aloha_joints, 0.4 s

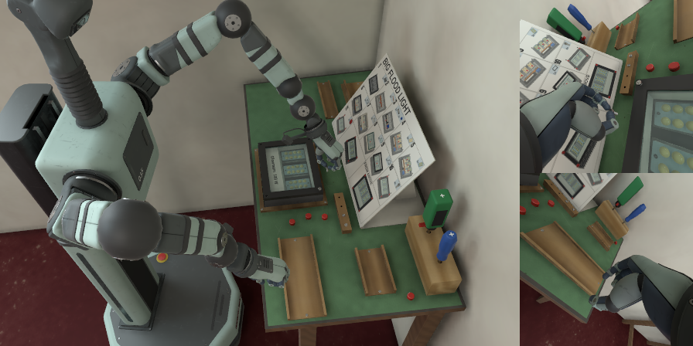R joints 139 27 15 133 19 29 -19, 445 -200 891, 0 1 -100, 99 12 0, 23, tips 12 14 104, 13 64 105, 5 37 62, -9 34 55. L joints 121 19 11 95 -7 0 -43, 574 180 853, -2 -2 -100, -87 50 1, 0, tips 15 -30 91, 16 -47 92, 6 -38 54, -9 -36 48. Torso joints 712. Base. Camera 536 -674 1869, -12 63 -77, 99 9 -8
[2.111, 0.323, 0.193, 1.650, -0.117, 0.003, -0.744, 0.00, 0.015, -0.030, 0.091, 0.016, -0.047, 0.092, 0.006, -0.038, 0.054, -0.009, -0.036, 0.048, 2.418, 0.475, 0.269, 2.322, 0.329, 0.503, -0.332, 0.29, 0.012, 0.014, 0.104, 0.013, 0.064, 0.105, 0.005, 0.037, 0.062, -0.009, 0.034, 0.055, 0.712, 0.000, 0.000, 0.000]

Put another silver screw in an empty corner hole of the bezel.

[2.251, 0.518, -0.003, 1.745, -0.212, -0.107, -0.920, 0.00, 0.016, -0.034, 0.089, 0.016, -0.044, 0.089, 0.006, -0.038, 0.054, -0.009, -0.036, 0.048, 2.417, 0.475, 0.269, 2.322, 0.329, 0.503, -0.332, 0.29, 0.013, 0.014, 0.104, 0.013, 0.064, 0.105, 0.005, 0.036, 0.062, -0.009, 0.034, 0.055, 0.712, 0.000, 0.000, 0.000]
